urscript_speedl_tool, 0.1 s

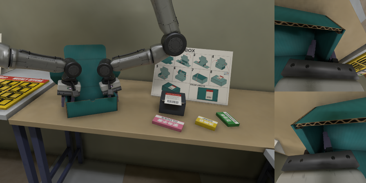R -100 429 820, 20 98 8, -91 21 -35, 20. L -306 418 741, -18 98 -7, -92 -19 -35, 28. Base. Camera 457, 2 42 91, 100 -5 0

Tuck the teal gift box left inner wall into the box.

speedl(in_tool([0.000, 0.000, 0.000, 0.00, 0.00, 0.00]), a=5) # right
rq_move(210) # right
speedl(in_tool([-0.002, 0.010, 0.006, 0.00, 0.00, 0.00]), a=5) # left
rq_move(195) # left
set_base([0.000, 0.000, 0.00])
